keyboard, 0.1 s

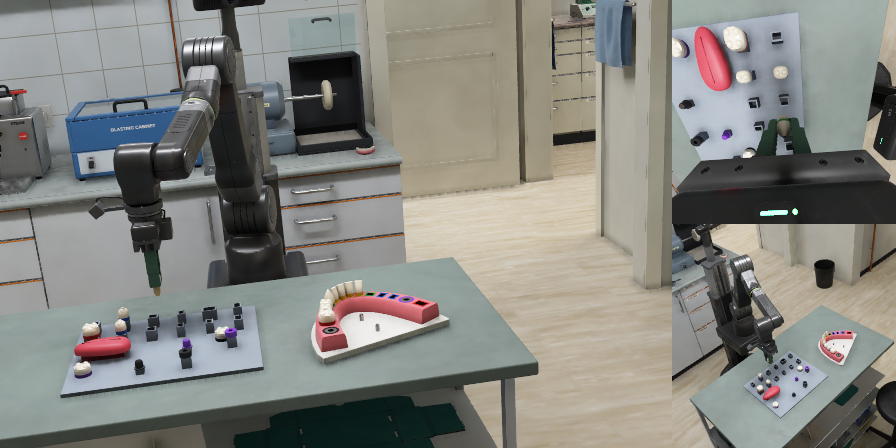R -394 581 1599, 0 100 0, -11 0 99, 18. Base. Camera 1567, -3 30 95, 100 8 0

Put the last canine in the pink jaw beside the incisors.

> d22 r4 s1 e1 x18
